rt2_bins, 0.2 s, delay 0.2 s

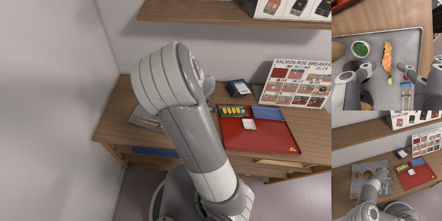R 464 93 68, 0 0 -100, -96 28 0, 55, tips 0 -40 176, 30 122 160, 0 38 178, -30 125 156. Base. Camera 11 170 766, 56 11 -82, 19 -98 0

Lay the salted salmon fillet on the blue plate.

0 129 128 116 128 128 126 164 128 128 128 128 128 128 128 128 128 128 128 128 128 128 128
